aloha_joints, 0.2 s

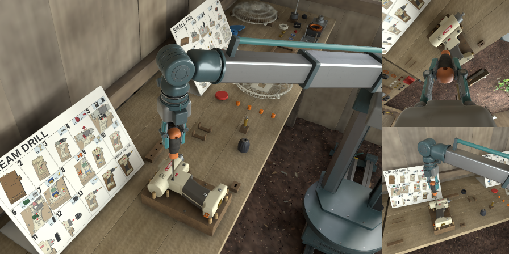R joints 41 103 243 243 0 -103 88, 750 -600 259, -1 0 -100, -78 62 0, 31. Torso joints 607. Base. Camera 1345 -275 920, -67 -31 -67, -46 89 5
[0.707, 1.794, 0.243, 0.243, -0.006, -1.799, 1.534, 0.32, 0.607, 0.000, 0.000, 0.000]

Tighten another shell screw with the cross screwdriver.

[0.710, 1.794, 0.242, 0.242, 0.001, -1.789, 2.239, 0.23, 0.607, 0.000, 0.000, 0.000]
